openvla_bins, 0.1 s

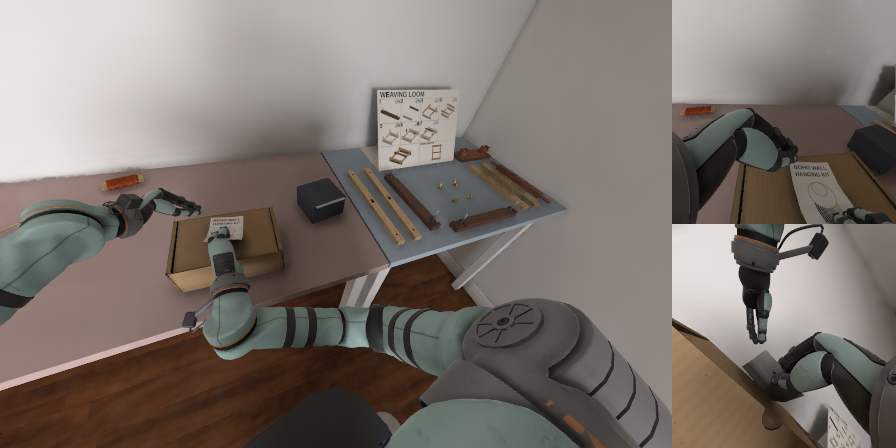R -249 34 497, -34 -29 89, -7 -94 -33, 0, tips 13 35 104, 18 46 105, 4 44 106. L -315 -33 500, 61 18 77, 49 68 -54, 0, tips 12 -33 104, 19 -40 105, 3 -40 105. Base. Camera 531, 11 -67 -73

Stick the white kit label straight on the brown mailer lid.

129 128 128 130 129 122 0 128 128 128 128 128 128 128 128 128 138 129 135 128 128 128 0 128 128 128 128 128 128 128 128 128 128 128 128
